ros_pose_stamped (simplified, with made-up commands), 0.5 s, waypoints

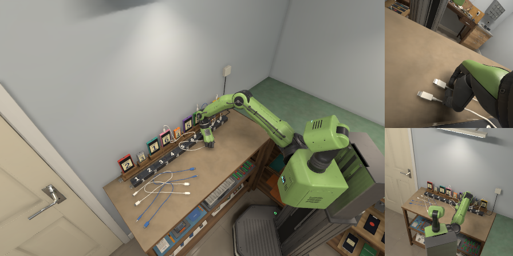R 477 -375 0, 4 -8 -100, -38 92 -9, 5, tips 18 32 106, 18 62 108, 6 43 74, -10 40 66. Base. Camera 501 487 1041, 7 -70 -72, -100 -7 -3
pose: {position: {x: 0.4770, y: -0.3751, z: -0.0005}, orientation: {x: -0.196, y: 0.980, z: -0.041, w: 0.010}}
gripper: {position: 0.0053}
thumb: {thumb_x: 0.0179, thumb_y: 0.0325, thumb_z: 0.1062}
index: {index_x: 0.0184, index_y: 0.0621, index_z: 0.1077}
middle: {middle_x: 0.0062, middle_y: 0.0434, middle_z: 0.0743}
ring: {ring_x: -0.0100, ring_y: 0.0404, ring_z: 0.0658}
base: {forward: 0.0000, left: 0.0000, turn_left: 0.000}

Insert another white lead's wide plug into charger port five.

pose: {position: {x: 0.4769, y: -0.3750, z: -0.0039}, orientation: {x: -0.195, y: 0.980, z: -0.043, w: 0.010}}
gripper: {position: 0.0000}
thumb: {thumb_x: 0.0179, thumb_y: 0.0370, thumb_z: 0.1062}
index: {index_x: 0.0189, index_y: 0.0537, index_z: 0.1077}
middle: {middle_x: 0.0062, middle_y: 0.0432, middle_z: 0.0743}
ring: {ring_x: -0.0100, ring_y: 0.0404, ring_z: 0.0659}
